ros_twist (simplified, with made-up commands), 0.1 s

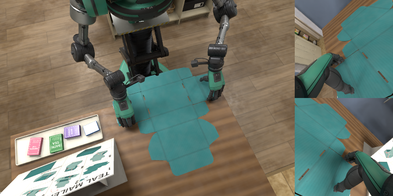R 455 -202 821, -13 0 -99, 99 0 -13, 90, tips 15 -6 124, 21 99 125, 4 98 125, -12 100 122, -28 100 105. L 456 197 821, -12 -1 -99, -99 1 12, 90, tips 15 6 124, 21 -100 125, 4 -99 125, -12 -100 122, -28 -100 105. Base. Camera 700 -198 1598, -35 12 -93, 32 95 1

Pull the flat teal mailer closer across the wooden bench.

right_twist: {linear: {x: 0.002, y: -0.006, z: 0.054}, angular: {x: 0.00, y: -0.03, z: 0.00}}
right_gripper: {position: 0.089}
right_thumb: {thumb_x: 0.000, thumb_y: 0.000, thumb_z: 0.000}
right_index: {index_x: 0.000, index_y: 0.000, index_z: 0.000}
right_middle: {middle_x: 0.004, middle_y: 0.011, middle_z: 0.002}
right_ring: {ring_x: 0.000, ring_y: 0.000, ring_z: 0.000}
right_little: {little_x: 0.000, little_y: 0.000, little_z: 0.000}
left_twist: {linear: {x: 0.003, y: -0.003, z: 0.050}, angular: {x: 0.00, y: 0.00, z: 0.00}}
left_gripper: {position: 0.090}
left_thumb: {thumb_x: 0.000, thumb_y: 0.000, thumb_z: 0.000}
left_index: {index_x: 0.000, index_y: 0.000, index_z: 0.000}
left_middle: {middle_x: 0.000, middle_y: 0.000, middle_z: 0.000}
left_ring: {ring_x: 0.000, ring_y: 0.000, ring_z: 0.000}
left_little: {little_x: 0.000, little_y: 0.000, little_z: 0.000}
cmd_vel: {linear: {x: 0.000, y: 0.000}, angular: {z: 0.00}}
